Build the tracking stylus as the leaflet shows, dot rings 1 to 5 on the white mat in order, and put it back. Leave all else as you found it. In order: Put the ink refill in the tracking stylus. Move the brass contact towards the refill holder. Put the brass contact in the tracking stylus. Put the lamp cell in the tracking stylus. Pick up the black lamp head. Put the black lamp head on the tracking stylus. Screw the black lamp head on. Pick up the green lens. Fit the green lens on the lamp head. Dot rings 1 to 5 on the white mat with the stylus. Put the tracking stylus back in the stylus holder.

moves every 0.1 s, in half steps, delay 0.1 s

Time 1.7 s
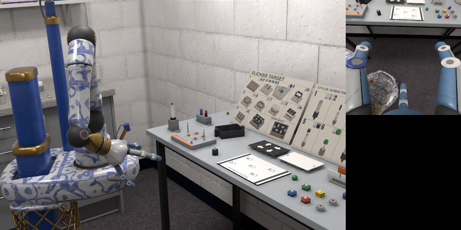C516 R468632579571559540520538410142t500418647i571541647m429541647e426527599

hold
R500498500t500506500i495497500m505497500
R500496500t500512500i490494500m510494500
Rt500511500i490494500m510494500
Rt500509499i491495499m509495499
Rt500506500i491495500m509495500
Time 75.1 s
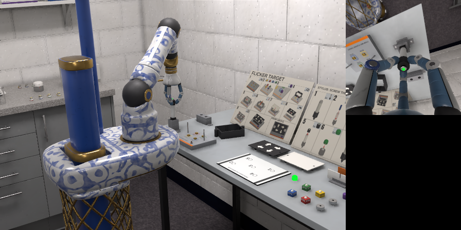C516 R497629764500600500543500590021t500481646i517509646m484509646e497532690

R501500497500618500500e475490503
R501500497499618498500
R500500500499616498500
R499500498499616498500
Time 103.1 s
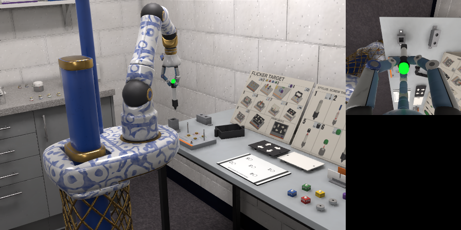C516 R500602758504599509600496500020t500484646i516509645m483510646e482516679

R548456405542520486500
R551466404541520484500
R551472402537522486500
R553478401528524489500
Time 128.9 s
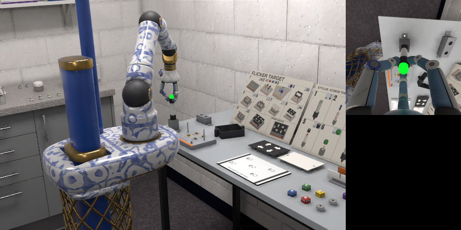C516 R496625762499600502600501506020t500483646i516509645m483509646e479524690

R501514502
R501512502498500501500
R500508500
R500504500t499518490
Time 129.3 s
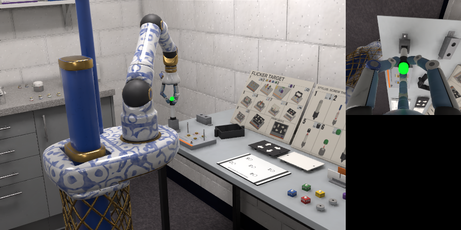C516 R496628763498600500600502506020t500483646i516509645m483509646e480527693

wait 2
Rt499514493i483491490m518490490
Rt500505498i494497497m506496497
Rt500499500i501500500m499500500
Rt500499500i501500500m499500500
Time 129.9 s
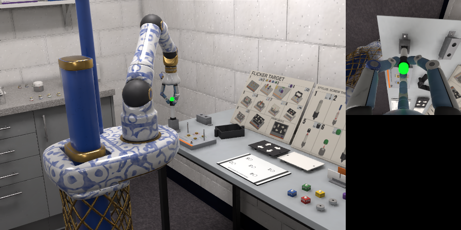C516 R496628763498600500600502506023t500482646i517509646m482510646e480527693

Rt500498500i501501500m499500500
Rt500498500i501501500m499501500
Rt500493500i505503500m495503500
Rt500488500i510506500m490506500
Rt500489500
Rm495503500
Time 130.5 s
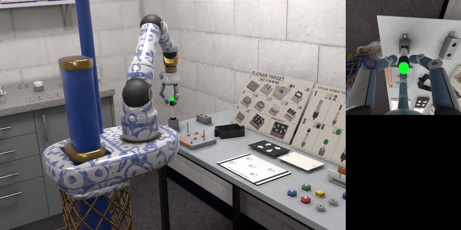C516 R496628763498600500600502506037t500474646i522512646m477513646e480527693

hold
hold
hold
R500498500
R500494500t500497500i503502500m497502500
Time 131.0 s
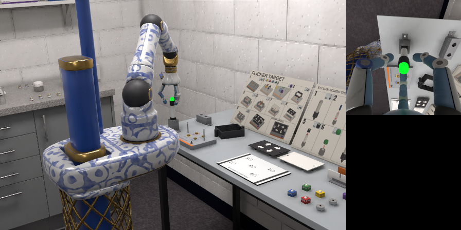C516 R496628763498600500600502506049t500467646i528516646m472516646e480527693

R500478500t500491500i508505500m492505500
R500460500502500499500t500491500i509505500m492505500
R499440498506500498500
R500428494513500495500t500497500
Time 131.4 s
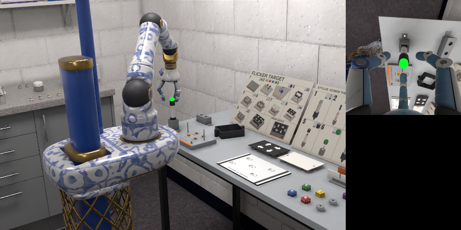C516 R496622763498600501600501506066t500459646i535520646m465521646e479526692

R496420484527500492500
R493420471539502490500
R491432454545502489500
R488450440545500489500
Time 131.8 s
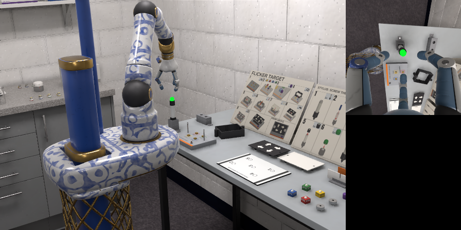C516 R495606760505597523600494505070t500457646i537521646m463521646e475513677

R486474428543500490500
R484492423539500490500
R485504433529500491500
R489508453519500495500
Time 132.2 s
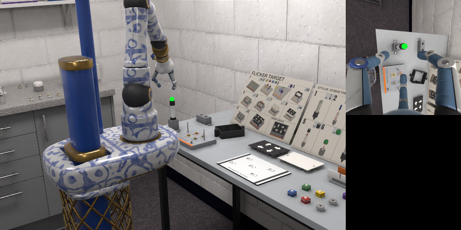C516 R492601746512585551599485502070t500457646i537521646m463521646e469502651

R495508476
R498504490
hold
hold
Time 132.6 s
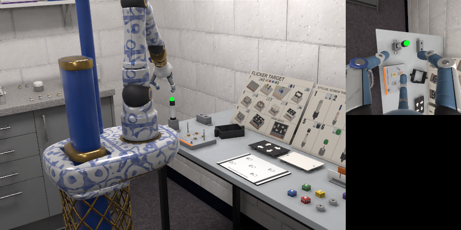C516 R491602741514582556599483501070t500457646i537521646m463521646e467500644

hold
hold
hold
hold
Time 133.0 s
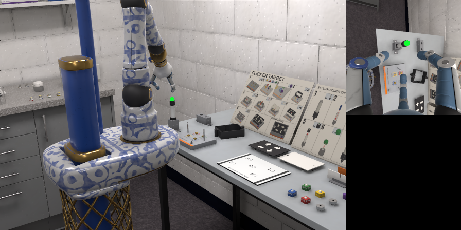C516 R491602741513582555599483501070t500457646i537521646m463521646e467500644

hold
hold
hold
hold
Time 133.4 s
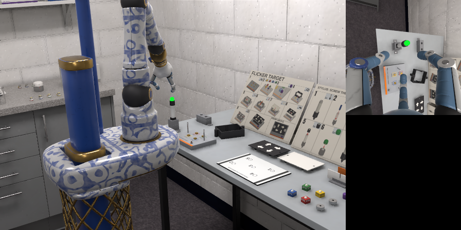C516 R491602741513582555599483501070t500457646i537521646m463521646e467500644

done
